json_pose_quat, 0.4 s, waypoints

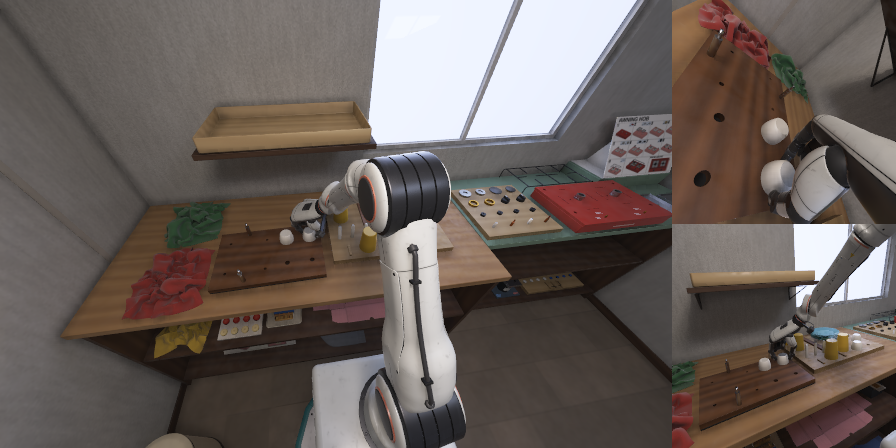R 676 169 902, 21 -8 -98, 49 87 4, 31, tips 19 29 176, 21 99 178, 9 64 89, -14 61 79, -31 60 72. Base. Head -8 45. Camera 21 145 1591, 70 -10 -70, -14 -99 0
{"arm": {"position": [0.676, 0.169, 0.902], "rotation": [0.111, 0.255, 0.961, -0.011], "gripper": 0.031, "thumb": [0.019, 0.029, 0.176], "index": [0.021, 0.099, 0.178], "middle": [0.009, 0.064, 0.089], "ring": [-0.014, 0.061, 0.079], "little": [-0.031, 0.060, 0.072]}, "base": [0.000, 0.000, 0.000], "head": [-0.141, 0.780]}

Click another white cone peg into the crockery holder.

{"arm": {"position": [0.676, 0.167, 0.903], "rotation": [0.111, 0.254, 0.961, -0.013], "gripper": 0.016, "thumb": [0.024, 0.055, 0.171], "index": [0.025, 0.073, 0.171], "ring": [-0.015, 0.061, 0.079], "little": [-0.031, 0.059, 0.073]}}
